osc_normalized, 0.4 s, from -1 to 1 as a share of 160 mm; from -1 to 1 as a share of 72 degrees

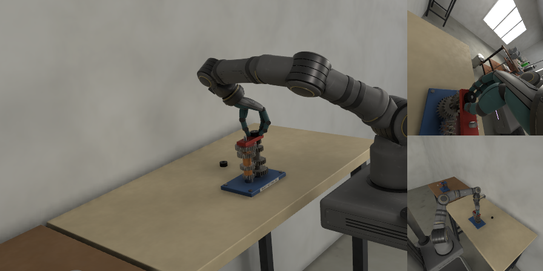R 448 62 150, 0 -1 -100, -64 -77 0, 22, tips 10 21 104, 19 56 105, 3 55 105. Base. Camera -443 1202 624, 66 -69 -31, -74 -66 -11

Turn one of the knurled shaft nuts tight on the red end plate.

[-0.004, -0.003, 0.000, 0.001, 0.001, 0.141, 0.25, 0.010, -0.011, 0.000, 0.003, 0.023, 0.001, 0.013, 0.016, 0.000, 0.000, 0.000, 0.000]
